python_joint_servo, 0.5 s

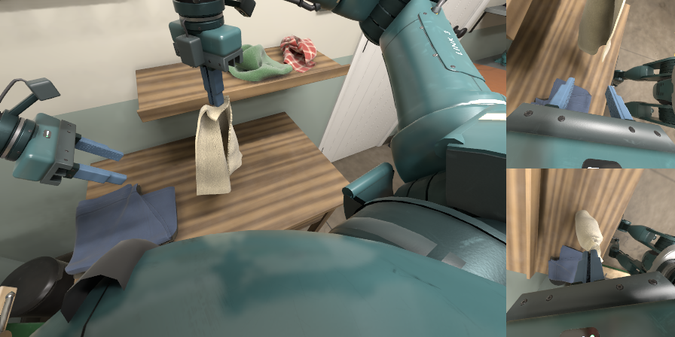R joints 108 40 -85 103 -73 103 132, 425 -156 1189, 0 -1 -100, -92 -40 0, 3. L joints 78 44 -69 107 104 -74 -33, 437 70 1106, -3 -58 -82, -100 5 0, 58. Torso joints 474. Base. Head -32 52. Camera 94 -39 1395, 53 -33 -78, -52 -85 0
right.servo_j([1.883, 0.699, -1.489, 1.802, -1.270, 1.790, 2.303])
right.gripper.move(0.003)
left.servo_j([1.353, 0.771, -1.207, 1.860, 1.811, -1.298, -0.579])
left.gripper.move(0.058)
torso.move(0.474)
base.move(0.000, 0.000, 0.000)
head.move(-0.551, 0.899)

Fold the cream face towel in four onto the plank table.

right.servo_j([1.883, 0.701, -1.489, 1.804, -1.269, 1.790, 2.306])
right.gripper.move(0.002)
left.servo_j([1.354, 0.770, -1.208, 1.862, 1.810, -1.298, -0.576])
base.move(-0.012, -0.052, 0.001)
head.move(-0.552, 0.899)
